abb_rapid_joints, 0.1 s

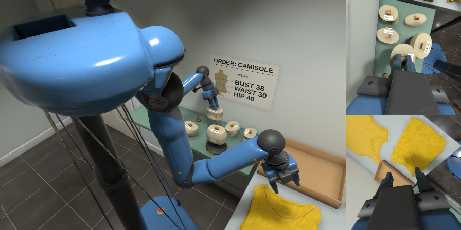R joints 40 0 131 0 -109 76, 376 -464 1107, 29 -24 -93, -84 40 -36, 62. L joints -5 17 97 20 -102 -59, 554 102 1041, 13 -35 -93, -94 -35 0, 15. Torso joints 831. Base. Camera -121 -649 1778, 36 70 -61, 84 -53 -10
T_ROB_R: MoveAbsJ [40.1,0.4,131.0,0.1,-109.5,76.3], vmax, fine, tool0;
T_ROB_R: g_MoveTo 62.4;
T_ROB_L: MoveAbsJ [-4.6,16.5,96.6,20.3,-102.5,-58.8], vmax, fine, tool0;
T_ROB_L: g_MoveTo 15.1;
Set_torso [830.6];
Set_base [0.0,0.0,0.0];

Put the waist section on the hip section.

T_ROB_L: MoveAbsJ [-5.2,16.8,96.2,20.2,-102.3,-58.3], vmax, fine, tool0;
T_ROB_L: g_MoveTo 6.1;
Set_base [0.0,0.2,0.0];
